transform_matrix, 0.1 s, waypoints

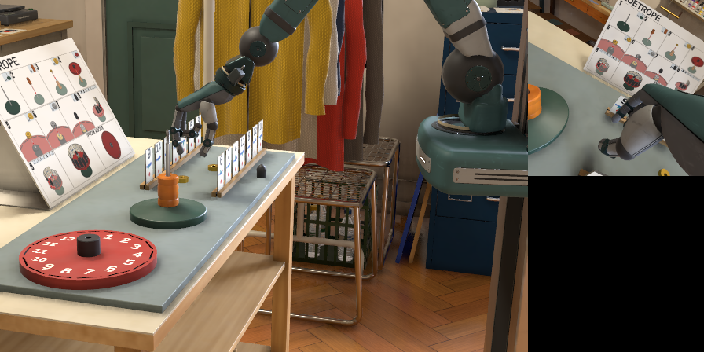R 594 40 103, 5 23 -97, 96 -28 -1, 20, tips 15 23 124, 15 71 125, 6 43 74. Camera 363 1689 541, 5 -96 -28, -100 -6 2
matrix: 0.274 0.960 0.053 0.594 0.933 -0.278 0.229 0.040 0.234 -0.013 -0.972 0.103; gripper: 0.020; thumb: 0.015 0.023 0.124; index: 0.015 0.071 0.125; middle: 0.006 0.043 0.074

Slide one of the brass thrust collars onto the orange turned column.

matrix: 0.316 0.947 0.055 0.579 0.931 -0.320 0.175 -0.070 0.183 -0.004 -0.983 0.099; thumb: 0.015 0.022 0.124; index: 0.014 0.071 0.125; middle: 0.006 0.044 0.075
